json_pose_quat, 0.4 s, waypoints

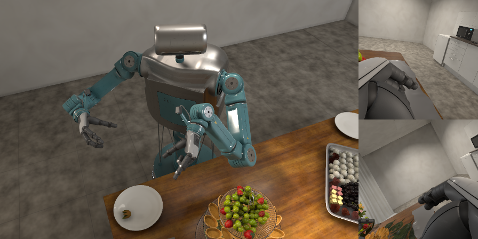R 537 -119 301, -10 97 -23, 96 15 22, 96, tips 15 -12 123, 21 106 124, 4 106 125. L 567 152 285, 63 -53 -57, -70 -70 -12, 62, tips 15 6 124, 15 -99 126, 6 -43 74. Camera 1093 399 1077, -66 -27 -70, -38 92 0
{"right": {"position": [0.537, -0.119, 0.301], "rotation": [0.411, -0.455, -0.637, -0.467], "gripper": 0.096, "thumb": [0.015, -0.012, 0.123], "index": [0.021, 0.106, 0.124], "middle": [0.004, 0.106, 0.125]}, "left": {"position": [0.567, 0.152, 0.285], "rotation": [0.126, 0.808, -0.363, 0.447], "gripper": 0.062, "thumb": [0.015, 0.006, 0.124], "index": [0.015, -0.099, 0.126], "middle": [0.006, -0.043, 0.074]}}

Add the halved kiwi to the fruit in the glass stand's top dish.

{"right": {"position": [0.538, -0.119, 0.300]}, "left": {"position": [0.599, 0.102, 0.218], "rotation": [0.113, 0.832, -0.403, 0.364], "gripper": 0.042, "thumb": [0.015, -0.009, 0.124], "index": [0.016, -0.083, 0.125]}}
